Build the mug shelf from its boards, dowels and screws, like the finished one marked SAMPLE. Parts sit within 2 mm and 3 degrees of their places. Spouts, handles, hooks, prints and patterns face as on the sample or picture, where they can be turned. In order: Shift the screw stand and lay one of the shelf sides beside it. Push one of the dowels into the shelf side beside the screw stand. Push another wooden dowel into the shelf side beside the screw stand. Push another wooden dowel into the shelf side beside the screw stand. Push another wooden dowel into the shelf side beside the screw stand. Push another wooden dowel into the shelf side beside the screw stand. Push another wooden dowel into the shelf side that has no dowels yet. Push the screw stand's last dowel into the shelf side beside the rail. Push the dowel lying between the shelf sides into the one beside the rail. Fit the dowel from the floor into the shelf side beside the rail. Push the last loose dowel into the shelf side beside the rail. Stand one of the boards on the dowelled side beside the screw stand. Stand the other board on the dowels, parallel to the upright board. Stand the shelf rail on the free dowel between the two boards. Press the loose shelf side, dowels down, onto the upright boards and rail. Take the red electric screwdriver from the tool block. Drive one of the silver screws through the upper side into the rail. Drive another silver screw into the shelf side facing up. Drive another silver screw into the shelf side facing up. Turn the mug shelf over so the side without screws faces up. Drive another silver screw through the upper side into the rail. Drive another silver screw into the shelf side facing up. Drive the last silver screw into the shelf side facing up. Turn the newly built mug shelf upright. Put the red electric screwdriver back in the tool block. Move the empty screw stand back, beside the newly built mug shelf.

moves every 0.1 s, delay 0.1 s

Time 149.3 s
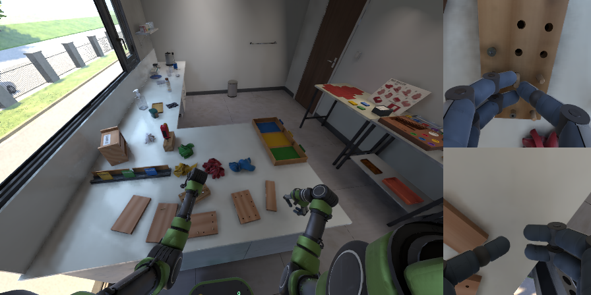C543 R600695341501600497566497425013t500484630i512515630m488514630e563654259 L464697373500600504445497583000t500508645i512491647m488496645e454648272 E494543

L500486499
L500486498
L504487493499500500500
L509489487
L514493481498500500500
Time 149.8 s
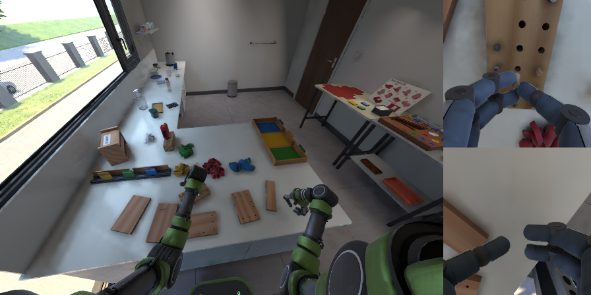C543 R600695341501600497566497425013t500484630i512515630m488514630e563654259 L465692372500600503444497583000t500508645i512491647m488496645e454648273 E494543

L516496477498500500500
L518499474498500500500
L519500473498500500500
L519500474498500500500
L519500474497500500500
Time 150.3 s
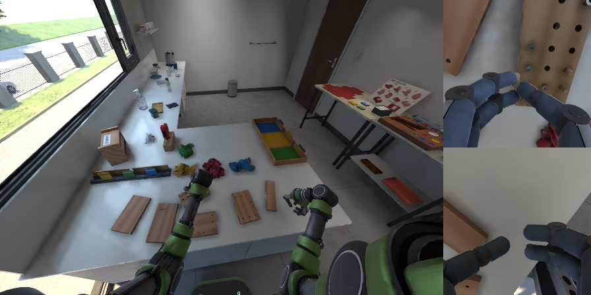C543 R600695341501600497566497425013t500484630i512515630m488514630e563654259 L472690363500600501445499583000t500508645i512491647m488496645e455649267 E494543

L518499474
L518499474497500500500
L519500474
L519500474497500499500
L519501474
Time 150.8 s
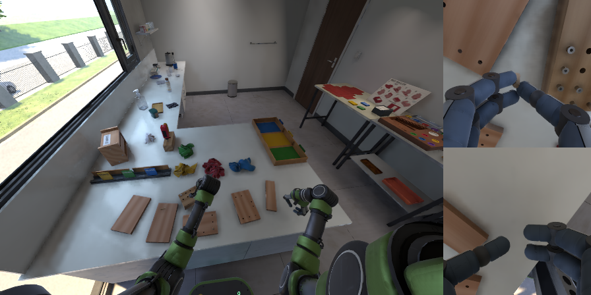C543 R600695341501600497566497425013t500484630i512515630m488514630e563654259 L480690353500600498444502583000t500508645i512491647m488496645e456651262 E494543

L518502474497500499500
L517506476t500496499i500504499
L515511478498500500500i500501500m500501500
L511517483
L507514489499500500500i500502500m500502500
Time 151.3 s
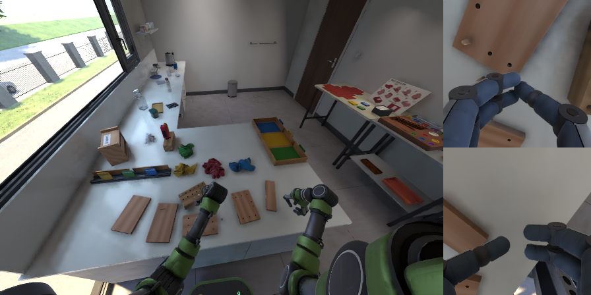C543 R600695341501600497566497425013t500484630i512515630m488514630e563654259 L487693343500600495445505583000t500505644i512495645m488495645e456652257 E494543

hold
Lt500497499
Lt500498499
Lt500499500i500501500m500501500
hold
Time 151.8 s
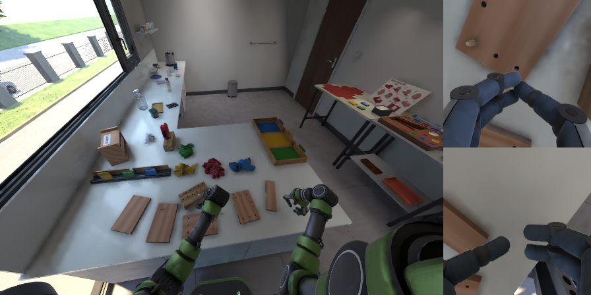C543 R600695341501600497566497425013t500484630i512515630m488514630e563654259 L489696341500600494444505583000t500505644i512495646m488496646e456653256 E494543

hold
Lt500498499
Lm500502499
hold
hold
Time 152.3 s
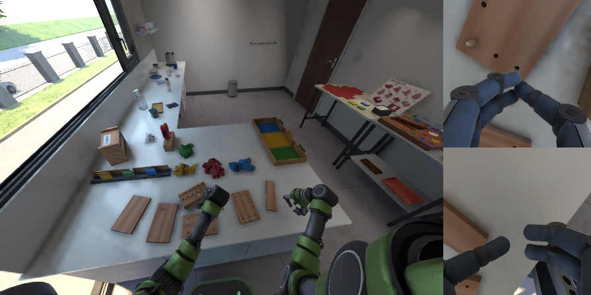C543 R600695341501600497566497425013t500484630i512515630m488514630e563654259 L489696341500600494444505583000t500506645i512495646m488496646e456653256 E494543

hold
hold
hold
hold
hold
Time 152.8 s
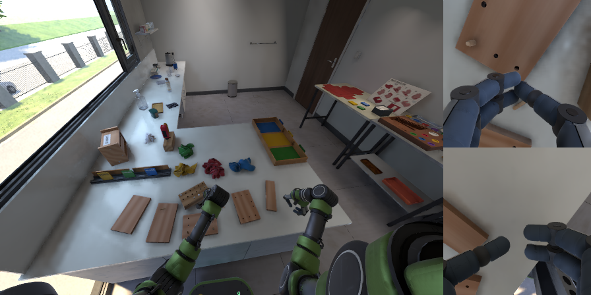C543 R600695341501600497566497425013t500484630i512515630m488514630e563654259 L489696341500600494444505583000t500506645i512495646m488496646e456653256 E494543

hold
hold
L497494502m500501500
L493489507501500500500t500502500i500497500m500497500
L483489520502500500500t500508501i500493501m500492501
L473493532503500500500t500510501i500491501m500490501
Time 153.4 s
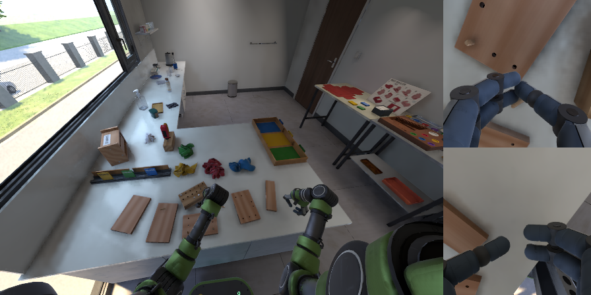C543 R600695341501600497566497425013t500484630i512515630m488514630e563654259 L488694343500600494445505583000t500506645i512494646m488495646e456653256 E494543

L464497544503500500500
L460499550504500500500i500495500
L458499553504500500500m500498500
L458500553505500500500
L459499551505500500500
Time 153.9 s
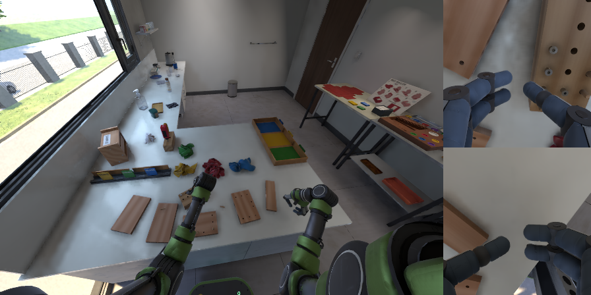C543 R600695341501600497566497425013t500484630i512515630m488514630e563654259 L473693362500600498444502583013t500516646i512486647m488486647e456650265 E494543

L462500547
L469502537504500501500
L478504526
L488504513
hold
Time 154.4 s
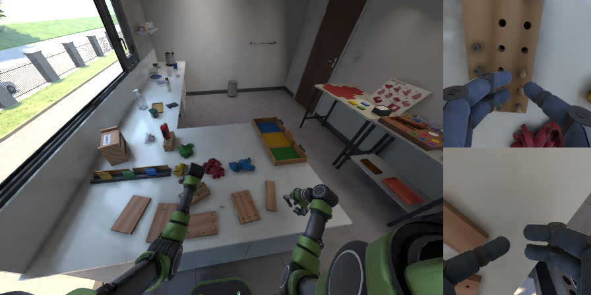C543 R600695341501600497566497425013t500484630i512515630m488514630e563654259 L460694379500600503445497583013t500516646i512485647m488486647e454646277 E494543

hold
hold
hold
hold
L499505500t500499500i500501500m500501500
L499511500t500495499i500504499m500504499
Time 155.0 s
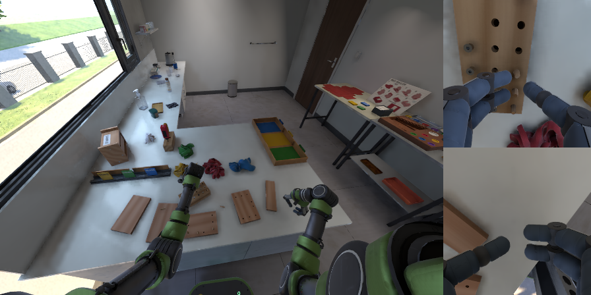C543 R600695341501600497566497425013t500484630i512515630m488514630e563654259 L460695379500600504445497583013t500516646i512485647m488486647e453645278 E494543

L499515499500500499500t500499500i500501500m500501500
L499515499t500499500i500501500m500501500
L499510499
hold
L499501499
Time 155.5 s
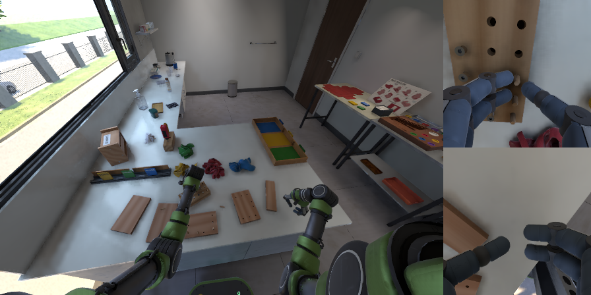C543 R600695341501600497566497425013t500484630i512515630m488514630e563654259 L460700380500600503445497583009t500514645i512487647m488487647e453645278 E494543

hold
hold
hold
Lt500495500i500505500m500505500
hold
Lt500495500i500505500m500505500
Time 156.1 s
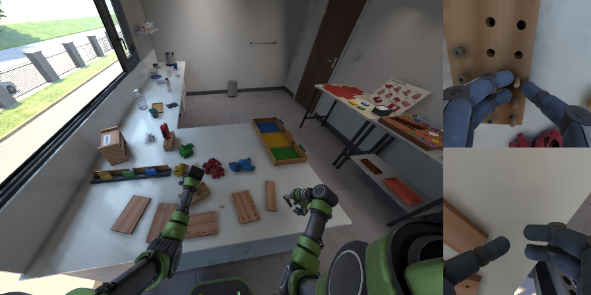C543 R600695341501600497566497425013t500484630i512515630m488514630e563654259 L460700380500600504445497583008t500513646i512488647m488488647e453645278 E494543

Lt500495500i500506500m500506500
Lt500497499i500503499m500502499
Lt500497498i500503498
hold
hold
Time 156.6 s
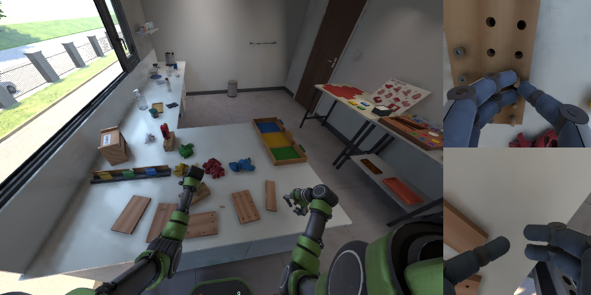C543 R600695341501600497566497425013t500484630i512515630m488514630e563654259 L460700380500600504445497583000t500509646i512491647m488494646e453645278 E494543

Lt500499499
hold
hold
L499496498
L499492499
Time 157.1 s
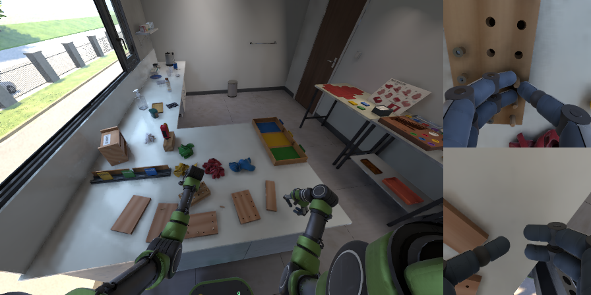C543 R600695341501600497566497425013t500484630i512515630m488514630e563654259 L460700380500600504445497583000t500509645i512490647m488494646e453645278 E494543

L499488499
L499487499
L500486499
L500486499
L500486498
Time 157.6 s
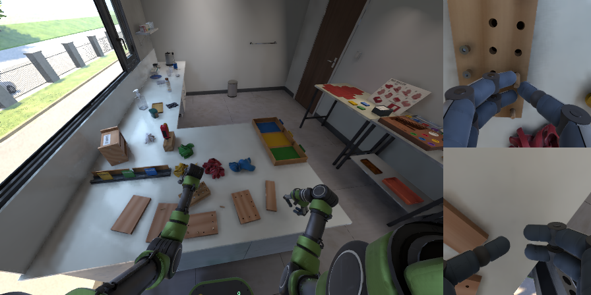C543 R600695341501600497566497425013t500484630i512515630m488514630e563654259 L459696380500600504445497583000t500509645i512491647m488494646e453645278 E494543

L499486497
L499488492
L498491486
L498494480499500500500
L497497477498500500500
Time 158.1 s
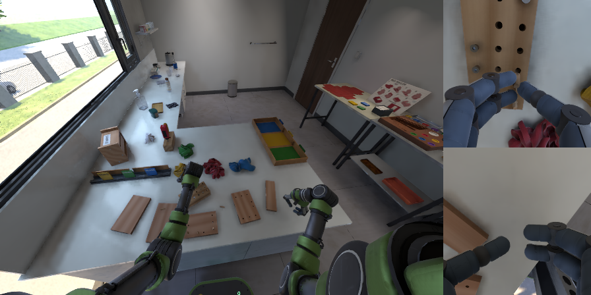C543 R600695341501600497566497425013t500484630i512515630m488514630e563654259 L459691378500600504445497583000t500509645i512491647m488494646e453646276 E494543

L497498475
L497500475498500500500
L498500474498500500500
L498500475498500500500
L497499475498500500500
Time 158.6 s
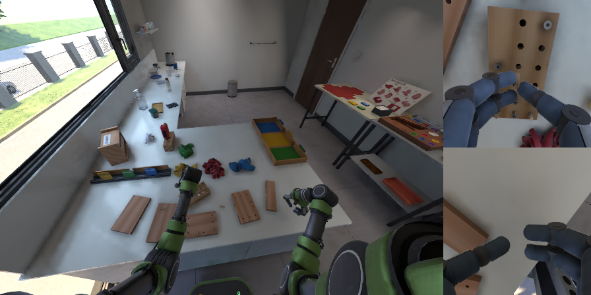C543 R600695341501600497566497425013t500484630i512515630m488514630e563654259 L459691368500600501445499583000t500509645i512491647m488494646e452649269 E494543

L497499475498500500500
L497500474498500500500
L498500474
L498500474498500500500
L498499475498500500500
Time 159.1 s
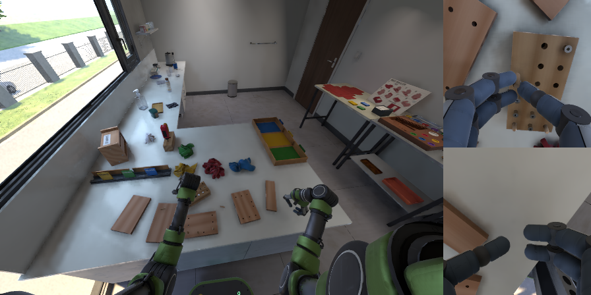C543 R600695341501600497566497425013t500484630i512515630m488514630e563654259 L458691358500600499445501583000t500509645i512491647m488494646e450652261 E494543

L497499475
L497500475498500500500
L497500475498500500500
L498501475
L498502475498500500500
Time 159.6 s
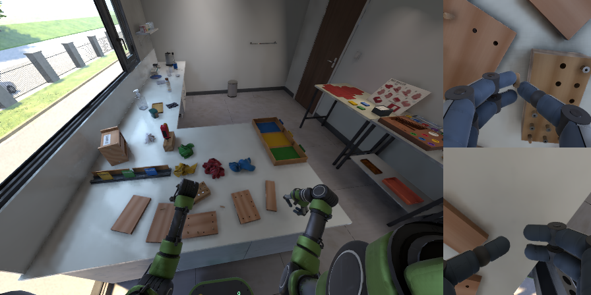C543 R600695341501600497566497425013t500484630i512515630m488514630e563654259 L457691348500600496445503583000t500509645i512491647m488494646e449654253 E494543

L498505476498500500500
L498509478498500500500
L498513480
L498517485499500500500
L498520490i500504498
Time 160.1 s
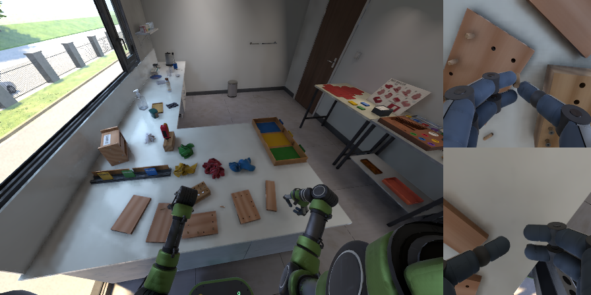C543 R600695341501600497566497425013t500484630i512515630m488514630e563654259 L456693339500600494445505583000t500509645i512491647m488494646e447655245 E494543

L499522494
L499521497
L500514499
hold
hold
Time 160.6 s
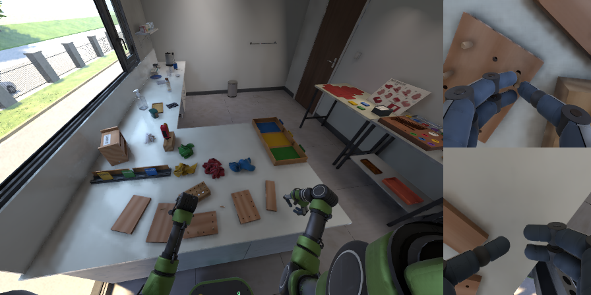C543 R600695341501600497566497425013t500484630i512515630m488514630e563654259 L456702336500600493445506583000t500509645i512491646m488494646e446655242 E494543

hold
hold
L499499498502500499500
L499499498504500499500
L499499498506500499500
L499499498507500499500
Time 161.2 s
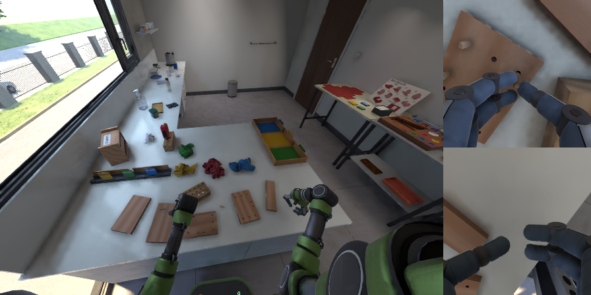C543 R600695341501600497566497425013t500484630i512515630m488514630e563654259 L456702336501600495445505583000t500509645i512491646m488494646e446655240 E494543

hold
L499500498
hold
hold
hold
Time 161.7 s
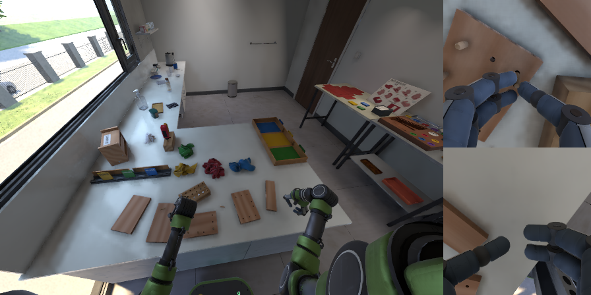C543 R600695341501600497566497425013t500484630i512515630m488514630e563654259 L456702336501600501445500583000t500509645i512491646m488494646e445655237 E494543

L500501500
L500503500
L500505500
L500506499
L500506499
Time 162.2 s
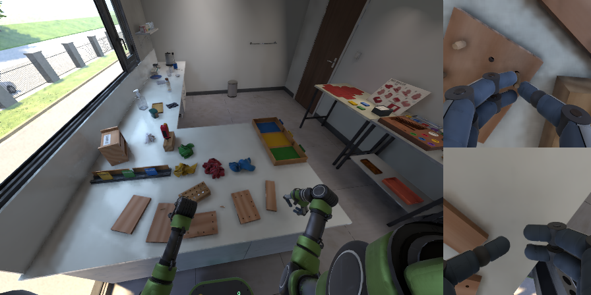C543 R600695341501600497566497425013t500484630i512515630m488514630e563654259 L456703336502600501445500583000t500509645i512491646m488494646e445655237 E494543

L500505499
L499503499
hold
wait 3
Lt500499500i500502500
Lt500501500i500501500
